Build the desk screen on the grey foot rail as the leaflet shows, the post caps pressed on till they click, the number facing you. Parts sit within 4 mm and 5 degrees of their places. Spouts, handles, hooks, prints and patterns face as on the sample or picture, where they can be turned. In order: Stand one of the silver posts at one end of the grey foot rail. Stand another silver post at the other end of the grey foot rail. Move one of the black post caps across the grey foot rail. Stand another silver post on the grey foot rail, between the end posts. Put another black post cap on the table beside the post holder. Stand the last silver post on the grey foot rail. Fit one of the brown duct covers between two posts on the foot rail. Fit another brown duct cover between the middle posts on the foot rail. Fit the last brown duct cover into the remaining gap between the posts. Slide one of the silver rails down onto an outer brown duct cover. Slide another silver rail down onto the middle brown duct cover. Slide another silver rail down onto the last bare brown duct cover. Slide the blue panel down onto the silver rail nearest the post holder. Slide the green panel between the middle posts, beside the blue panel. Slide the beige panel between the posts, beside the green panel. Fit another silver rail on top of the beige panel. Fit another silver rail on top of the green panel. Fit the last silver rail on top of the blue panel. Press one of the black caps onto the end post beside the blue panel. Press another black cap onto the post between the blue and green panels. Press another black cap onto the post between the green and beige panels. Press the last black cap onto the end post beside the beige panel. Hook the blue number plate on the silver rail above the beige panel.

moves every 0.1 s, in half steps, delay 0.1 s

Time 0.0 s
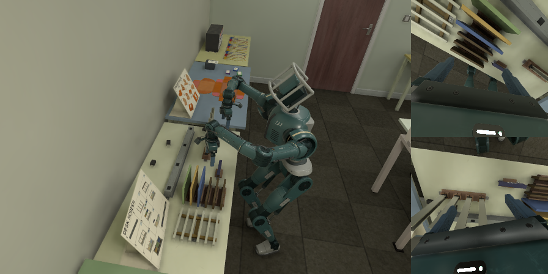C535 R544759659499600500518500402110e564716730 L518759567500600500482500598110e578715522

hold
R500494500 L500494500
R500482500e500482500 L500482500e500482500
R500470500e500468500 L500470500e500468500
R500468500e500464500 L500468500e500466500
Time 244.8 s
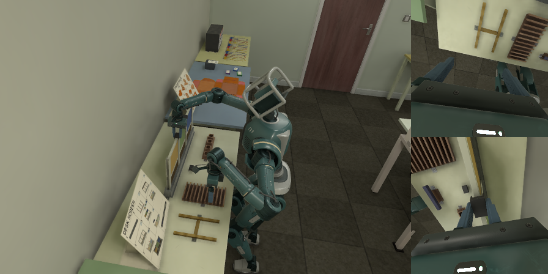C535 R467761620498600500401499516028e527711666 L519746491500600500516500599110e574724451

R501534502
R497502499500500500500
hold
hold
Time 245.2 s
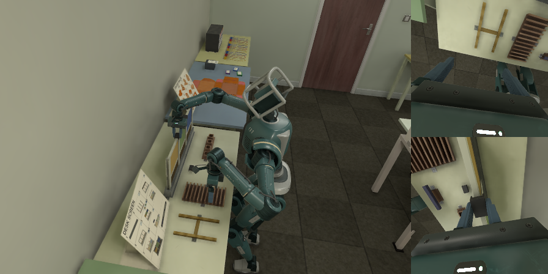C535 R467761620499600500401499516028e527711666 L519746491500600500516500599110e574724451

R500502500500500500500
hold
hold
R500502500500500500514
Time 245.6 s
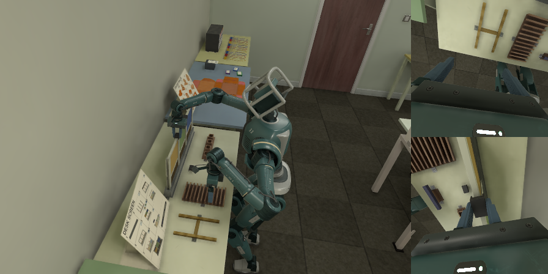C535 R467761620499600500401499516028e527711666 L519746491500600500516500599110e574724451

hold
hold
hold
hold
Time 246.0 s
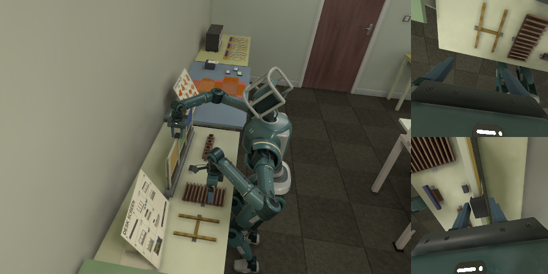C535 R467762620499600500401499516042e527711666 L519746491500600500516500599110e574724451

hold
R502478499
R503458501
R510448502500500500503
R523450502
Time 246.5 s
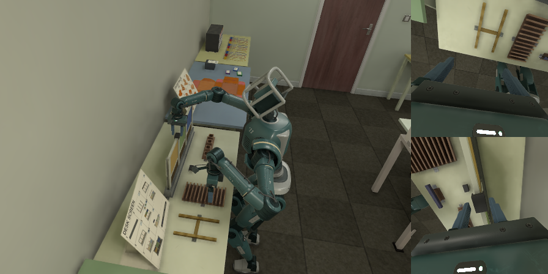C535 R468756620499600500401499516044e527709666 L519746491500600500516500599110e574724451

R546462504
R569484509
R573508509
R566532508
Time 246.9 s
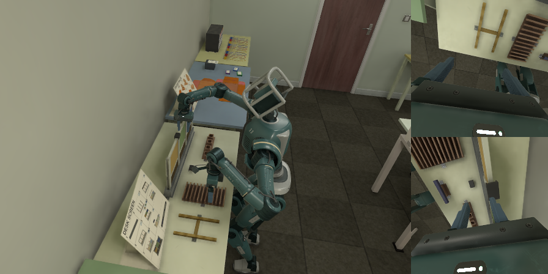C535 R479750621499600500401499516045e531705673 L519746491500600500516500599110e574724451

R552562506
R538584506
R524598504
R513602500
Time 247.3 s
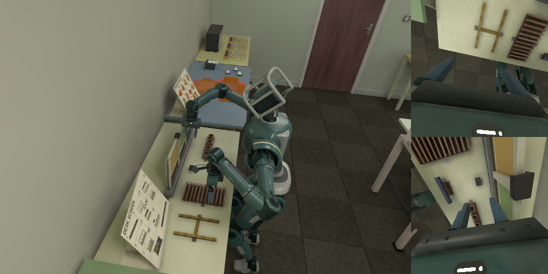C535 R489764623499600500401499516045e534710682 L519746491500600500516500599110e574724451

R507602501
R503602501e494542496
R500602500
R500600500
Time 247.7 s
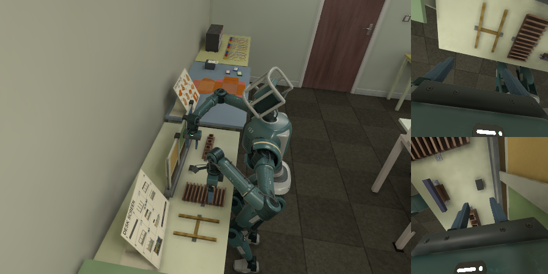C535 R490787623499600500401499516045e534720683 L519746491500600500516500599110e574724451

R500600500
R500596500
R500582500
R500566500
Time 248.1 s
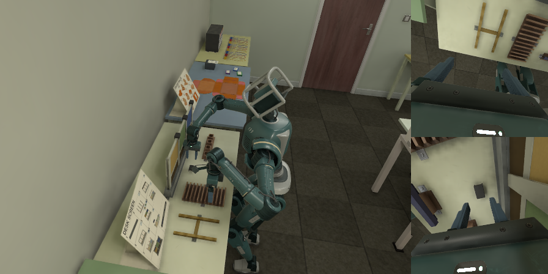C535 R490808623500600500401500516045e533731681 L519746491500600500516500599110e574724451

R498548501
R500532500
R500516500
hold
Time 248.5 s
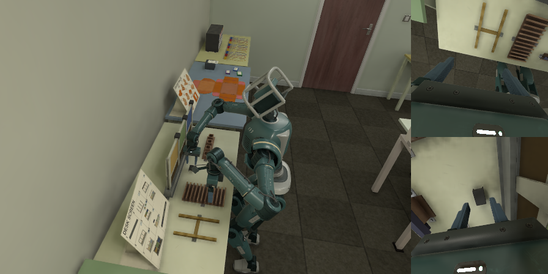C535 R490818623499600500401499516045e533737679 L519746491500600500516500599110e574724451

hold
hold
R500516500
R500532500
R502544499
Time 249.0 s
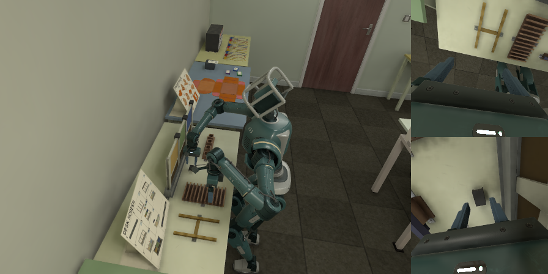C535 R490819623499600500401499516045e533738679 L519746491500600500516500599110e574724451

R500546500
R500538500
R500526500
hold
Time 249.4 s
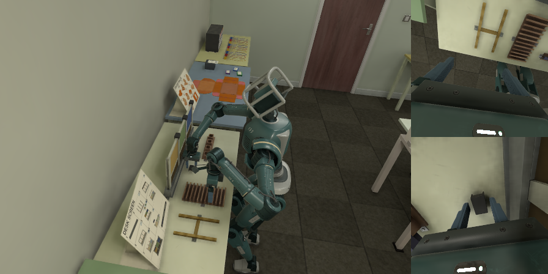C535 R490828623499600500401499516045e533743677 L519746491500600500516500599110e574724451

R500504500
hold
hold
R500500500500500500460
R500500500500500500460
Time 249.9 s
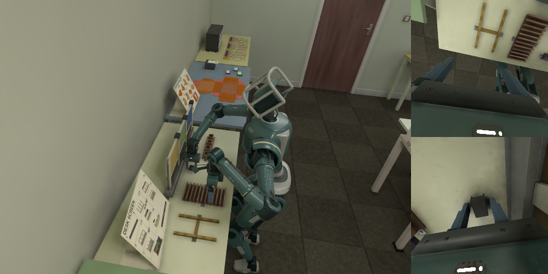C535 R490830623499600500401499516045e533744676 L519746491500600500516500599110e574724451

R500500500500500500460
R500500500500500500466
hold
hold
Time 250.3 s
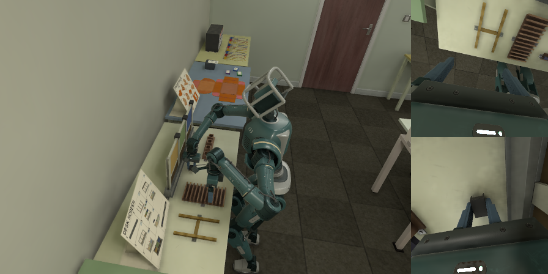C535 R490830623499600500401499516029e533744676 L519746491500600500516500599110e574724451

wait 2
R500476500
R500450500
R500424500
R500406500e497444517
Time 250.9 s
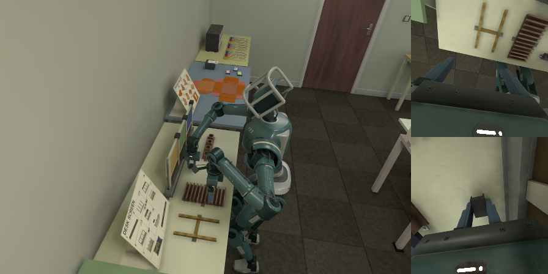C535 R490825623499600500401499516028e533741678 L519746491500600500516500599110e574724451

R500394500
R500390500
R500390500
R498392496
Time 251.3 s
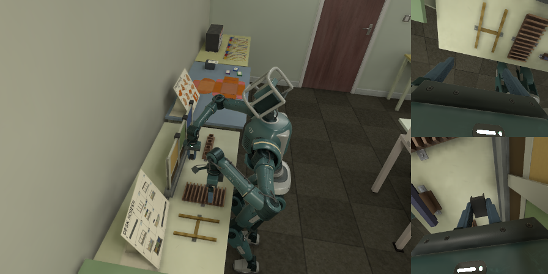C535 R490802623499600500401499516028e533729682 L519746491500600500516500599110e574724451

R491392491
R486394485
R480396476
R472402469
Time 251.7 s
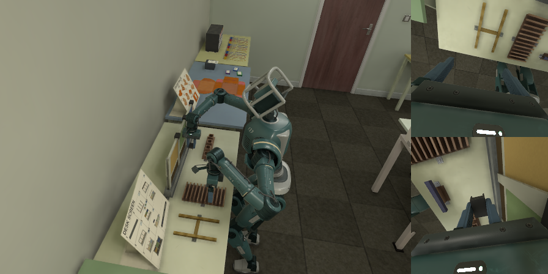C535 R489779621499600500401499516028e533718682 L519746491500600500516500599110e574724451

R462408458
R453416449
R447428441
R440438436
